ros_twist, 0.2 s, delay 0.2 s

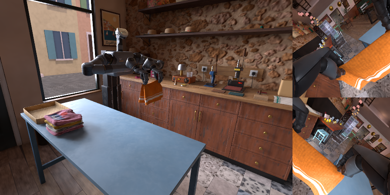R 527 -150 302, 24 1 -97, 97 7 24, 0, tips 16 41 123, 24 47 124, 6 51 125, -13 48 121. L 527 51 287, 21 0 -98, -97 7 -21, 0, tips 15 -39 124, 24 -53 124, 6 -54 125, -13 -47 121. Base. Camera 1303 -1131 562, -59 75 -30, 78 62 2

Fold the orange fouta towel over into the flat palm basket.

right_twist: {linear: {x: 0.000, y: -0.005, z: 0.000}, angular: {x: 0.00, y: 0.00, z: 0.00}}
right_gripper: {position: 0.000}
right_thumb: {thumb_x: 0.000, thumb_y: 0.000, thumb_z: 0.000}
right_index: {index_x: 0.000, index_y: 0.000, index_z: 0.000}
right_middle: {middle_x: 0.000, middle_y: 0.000, middle_z: 0.000}
right_ring: {ring_x: 0.000, ring_y: 0.000, ring_z: 0.000}
left_twist: {linear: {x: 0.000, y: -0.005, z: -0.001}, angular: {x: 0.00, y: 0.00, z: 0.00}}
left_gripper: {position: 0.000}
left_thumb: {thumb_x: 0.000, thumb_y: 0.000, thumb_z: 0.000}
left_index: {index_x: 0.000, index_y: 0.000, index_z: 0.000}
left_middle: {middle_x: 0.000, middle_y: 0.000, middle_z: 0.000}
left_ring: {ring_x: 0.000, ring_y: 0.000, ring_z: 0.000}
cmd_vel: {linear: {x: 0.000, y: 0.000}, angular: {z: -0.22}}
